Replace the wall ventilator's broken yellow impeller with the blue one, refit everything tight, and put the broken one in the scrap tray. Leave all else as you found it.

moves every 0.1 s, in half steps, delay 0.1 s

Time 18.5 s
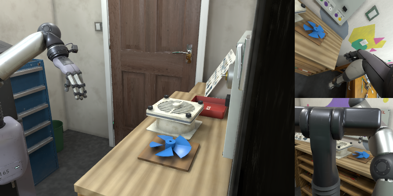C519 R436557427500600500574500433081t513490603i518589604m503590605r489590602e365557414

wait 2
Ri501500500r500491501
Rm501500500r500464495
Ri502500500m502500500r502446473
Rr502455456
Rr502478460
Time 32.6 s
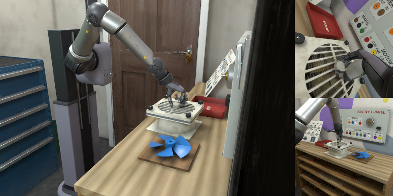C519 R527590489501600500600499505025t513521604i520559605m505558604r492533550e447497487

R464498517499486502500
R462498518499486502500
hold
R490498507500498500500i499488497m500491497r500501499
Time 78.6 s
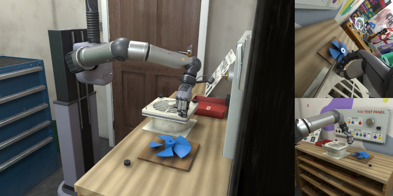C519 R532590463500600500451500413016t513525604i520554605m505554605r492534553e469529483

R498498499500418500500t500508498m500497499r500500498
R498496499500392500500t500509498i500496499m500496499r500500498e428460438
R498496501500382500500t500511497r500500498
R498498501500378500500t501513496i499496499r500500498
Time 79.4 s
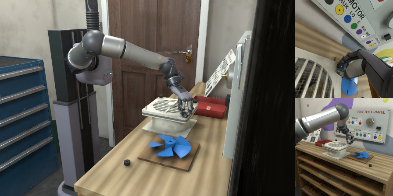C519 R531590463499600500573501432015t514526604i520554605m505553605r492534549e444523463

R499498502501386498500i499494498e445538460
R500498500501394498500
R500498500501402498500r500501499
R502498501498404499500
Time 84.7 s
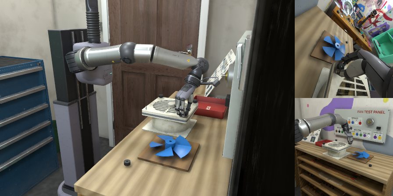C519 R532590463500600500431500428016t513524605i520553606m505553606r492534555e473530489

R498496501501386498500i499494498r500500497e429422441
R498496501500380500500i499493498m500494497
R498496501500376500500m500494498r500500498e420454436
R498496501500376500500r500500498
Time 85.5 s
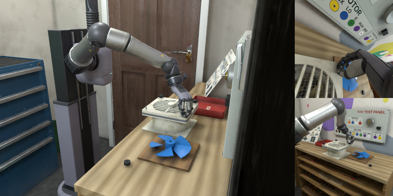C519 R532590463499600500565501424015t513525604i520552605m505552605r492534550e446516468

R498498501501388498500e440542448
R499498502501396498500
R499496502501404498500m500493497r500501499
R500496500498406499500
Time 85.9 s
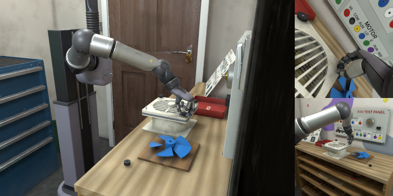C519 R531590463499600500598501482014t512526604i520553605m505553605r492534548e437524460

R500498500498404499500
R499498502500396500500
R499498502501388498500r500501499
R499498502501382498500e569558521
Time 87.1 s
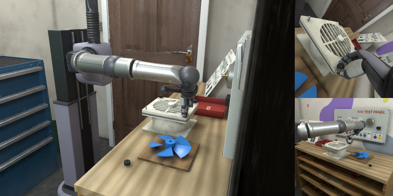C519 R532590463500600501523499597015t512525604i520552605m505552605r492536547e464545472

R499496502498510499500t500512496i499494498m500495498
R499496502498524499500t500505499i499498499m500498499
R498496501498554499500t500499500i500501500m500501500
R499498502498584499500t500498500i500502500m500502500e401478429
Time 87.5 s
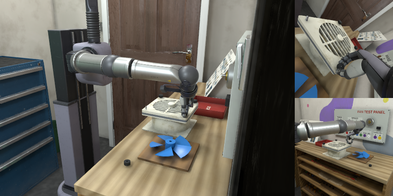C519 R532590463500600500531500595016t512525605i520553605m505553605r492536547e458543467

R498498501500608500500t501497500i500503500m500503500
R499496502501620498500t501496500i500504500m500504500
R499496504501622498500t501496500i500505500m500505500r500499503
R498496506501616496500m500503500r500498505e443442488
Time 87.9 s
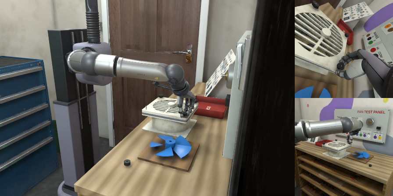C519 R532590463499600499583502556023t512521605i520557605m505557605r492536547e440536458

R500498506501606496500t500499500r500498505
R500498506503600497500r500499505
R501498504502598499500i499500500r500500504e516426533
R499496502501600498500
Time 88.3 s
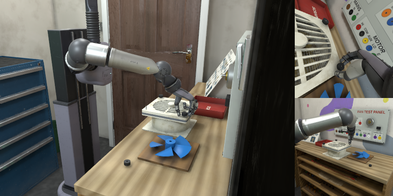C519 R531590463499600500600501493028t513519605i520560605m505559605r492533553e437523460

R500496500500608500500
R502496501499620498500e561456558
R502496501499628498500
R502496501499632498500
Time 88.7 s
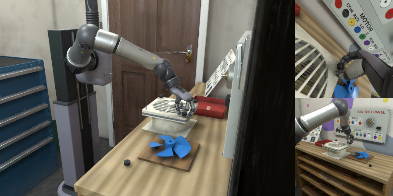C519 R531590463499600500573501432028t513519605i519560605m505559605r492534555e447515470

R499498502498632499500e589508568
R499500504500634500500
R501500504500632500500
R501498504500632500500e582566562
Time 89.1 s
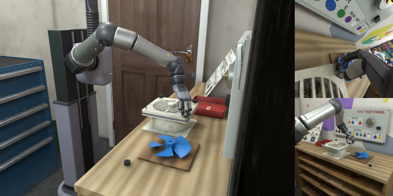C519 R531590463500600500500500400028t513519605i519560605m505559605r492534555e463518482

R498498506498624499500
R499498504498612499500
R497498503500586500500
R497498503500550500500
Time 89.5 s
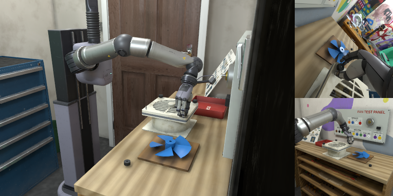C519 R532590463500600500432500427028t513519605i519560605m505559605r492534555e475532492

hold
hold
hold
hold
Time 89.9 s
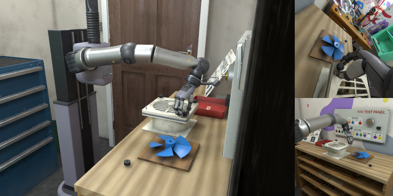C519 R531590463500600500422500438028t513519605i519560605m505559605r492534555e477535494

Rt500506500i500495500m500495500
R499498502500498500500
Ri500495500m500495500
R499496502500492500500i500495500m500495500
R500496500500462500500t500503499i500499499m500499499
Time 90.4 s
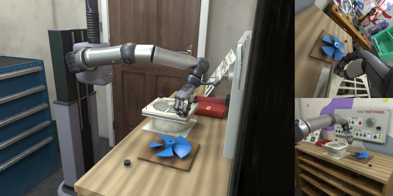C519 R532590463500600500422500437018t513524605i520555605m505554605r492534555e476535494

R498496499500428500500t501508498i500497499m500497499r500500499e456426457
R498496501500398500500t501513496i499495498m500495497r500500497
R498498501500384500500t501514496
R498498501500378500500t500514496e424432444
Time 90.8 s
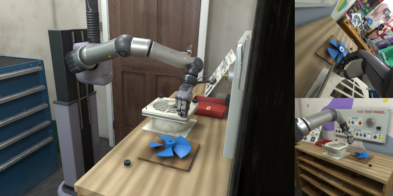C519 R532590463500600500458500409016t513525604i519553605m505553605r492534553e468521486

R498496501500378500500m500495498r500500498
R498496501501376498500i500496499r500500498e414466435
R498498501501376498500r500500498
R498498501500376500500e415502431
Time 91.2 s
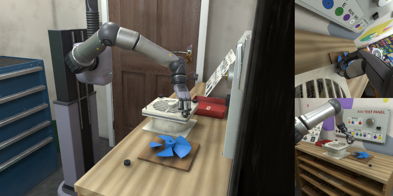C519 R532590463500600500532500405015t514525605i520553605m505553605r492534551e453514475

R499498502500378500500r500500498
R499498502500382500500
R499498502500388500500e441544444
R499498502499398498500t499512496r500501499
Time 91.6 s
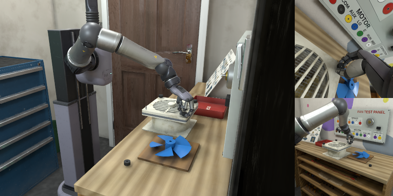C519 R531590463499600500588501453015t513526604i520554605m505554605r492534549e440518464

R500498500499404498500
R500498500498408499500
R500498500498404499500i499495498r499501499
R500498500500396500500
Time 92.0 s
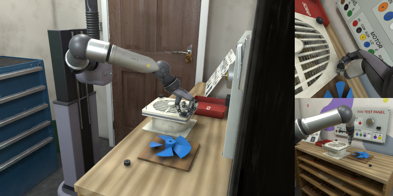C519 R531590463499600500599501510015t513526604i520553605m505554605r492535548e437530458

R500498500500388500500
R499498502500382500500
R501498502501380498500
R501498502501388498500
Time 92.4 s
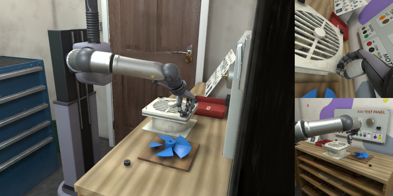C519 R531590463499600499571501571015t513526604i520554605m505554605r491536547e448539461

R501498504500402500500
R498498506500434500500
R498498506499466502500
hold
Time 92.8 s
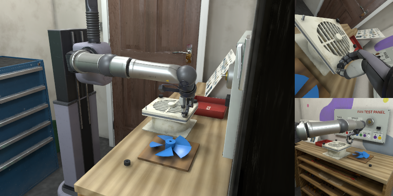C519 R532590463501600501525499597015t513526604i520554604m505554605r491536547e462544471

R499496504498496501500
hold
hold
R499498504
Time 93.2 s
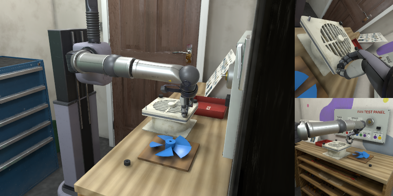C519 R532590463500600500522500597015t513526604i520554604m505554605r491536547e463544472

hold
R499498504500504500500t500507498i499497500m500496499
R499496504500512500500t500501500i500499500m500499500
R499496504500532500500t500499500i500501500m500501500e454492458
R499498502498562499500t500498500i500503500m500503500
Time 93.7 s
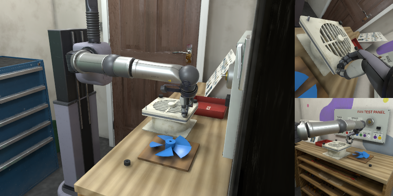C519 R532590463500600500527500596017t513524605i520553605m505554605r491536547e460543469

R499498502498592499500t500497500i500505500m500504500
R498498501500614500500
R496496505501622498500m500502500e400458456
R498496506501620498500t500498500i500500501m500502500r500499504
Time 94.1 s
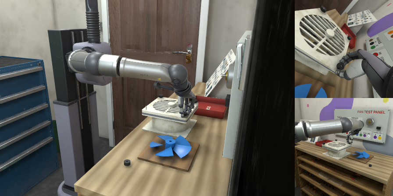C519 R532590462499600499575502566024t512522605i520558605m505557605r491536547e442537458

R500496508501612496500
R500496506503604497500i500500501r501498505
R500498506503600497500i500501500r501499504e504420530
R501498504501598498500r500500504
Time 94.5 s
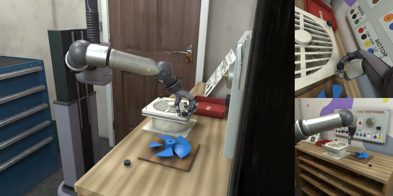C519 R531590463499600499600501504026t512520604i520558606m505559605r491534552e437524460

R501498502501600498500e536434549
R502496501501610498500
R500498500501622498500r500500501
R500496500499630498500t500499500e578476570
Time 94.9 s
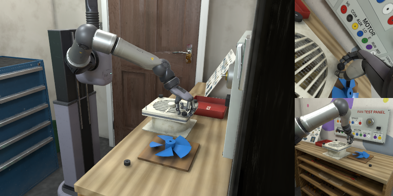C519 R531590463499600500582501443026t512520604i520559606m505559605r491534555e445513470

R502496501498632499500
R501498502498632499500
R501498504500632500500e588534566
R498498506500632500500
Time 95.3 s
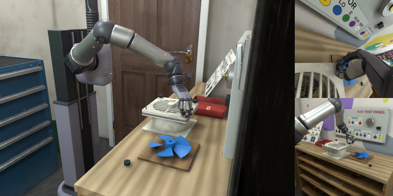C519 R531589463500600500515500401027t512519604i520559606m505559605r491534556e461515482

R498500506500632500500
R498500506498622499500e571590549
R499500504498608499500
R498498501500576500500
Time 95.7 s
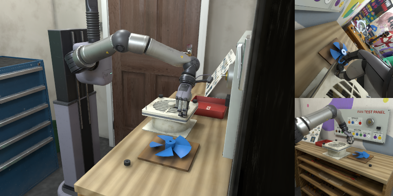C519 R532590463500600500440500420027t512519604i520559606m505559605r491534556e474529491

R498498501500540500500
R498496501
hold
hold
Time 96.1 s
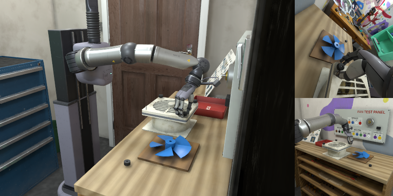C519 R532590463500600500422500438027t512519604i520559606m505559605r491534556e477535494

Rt500502500i500497500m500499500
R499498502500498500500t500505500i500494500m500495500
R499496502500496500500
R499496502500490500500t500505500i500494500m500495500
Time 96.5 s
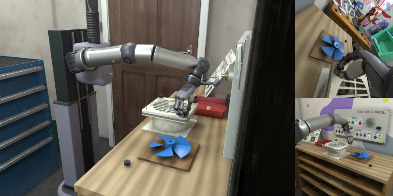C519 R532590463500600500422500437020t512523605i520555606m505556605r491534556e477535494

R498498501500464500500t500504500m500495500
R498498501500432500500t500502499i500498499m500499499
R498496501500404500500t501506498i499496498m500498499r500500498e443410457
R498498501500388500500t501510497i499495498m500497498
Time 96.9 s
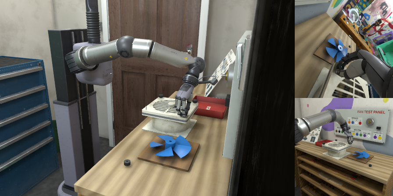C519 R532590463500600500449500414017t513523605i520553605m505553605r491534555e471524490

R499498502500378500500t501511497r500500497e426428446
R497498503500376500500t500512497i499495499
R497498503500376500500t500514496m500496499r500500498
R497498503500376500500i499494498r500500498e417478433
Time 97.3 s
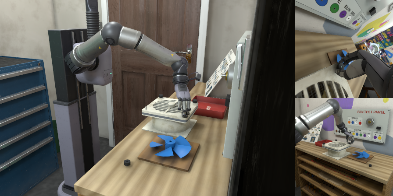C519 R532590463500600500522500402015t513525604i520552605m505553605r491534552e458513480

R498498501502376501500t500514496i499492498m500495499r500500498
R498498501502378501500m500494498r500500498
R498498501500384500500r500500498e429530435
R499498502498390499500
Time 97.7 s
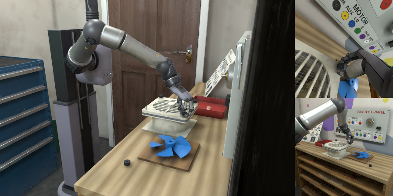C519 R531590463499600500583501444015t513526604i520553606m505553605r491534550e444514468

R499498502501398498500i499491497r500501498
R499498502501406498500
R500498500500408500500
R498498499498406499500
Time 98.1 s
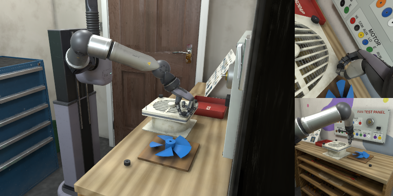C519 R532590463500600500600500501015t512525604i520552605m505553605r491535548e437525460

R498498499500398500500i498493498r500501499
R498498499500388500500
R499498502500380500500e567564519
R499498502501378498500
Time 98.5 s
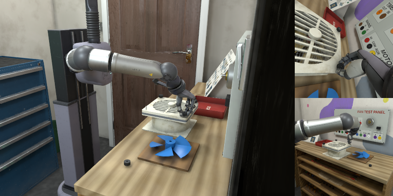C519 R532589463499600499578501562015t513525604i520553606m505553605r491536547e443537459

R499500502501388498500
R499500502500400500500
R499498504500430500500
hold
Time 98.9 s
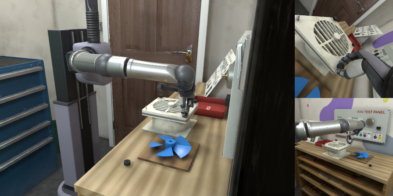C519 R532589463500600501528499596015t513526604i520553606m505553605r491536547e461544470

hold
R497498503498496501500
hold
hold
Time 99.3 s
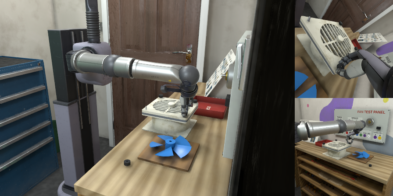C519 R532589463500600501522499597015t513525604i520552606m505553605r491536547e463544472

R499498502498510501500t499512497m500495498
R499498502498524499500t500505499i500497499m500498499
R499498502498554499500t500499500i500501500m500501500
R499498502500584500500t501499500i500502500m500502500
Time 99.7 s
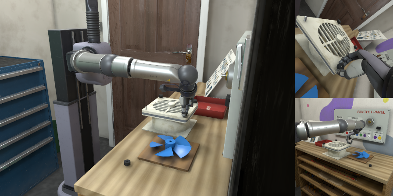C519 R532589463500600499536501593016t512524605i520553606m505554605r491536547e458542467

R499498502500610500500t501497500i499503500m500503500e388470433
R498498501501622498500t501496500i499504500m500504500
R499496504501620496500t500496500i500506500m500504500r500499503
R498496506501612496500i500505499r500499504
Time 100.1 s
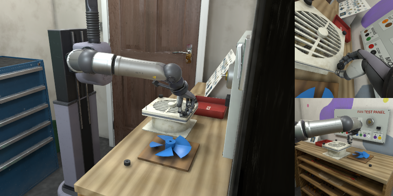C519 R531590463499600499588501548025t513521605i519558606m505558605r491536548e440535458

R500496506501604496500i500502499r500499504
R500498506502600499500r500499505e498418529
R500498506502598499500i500499500r500499504
R501498504501600498500e543404570
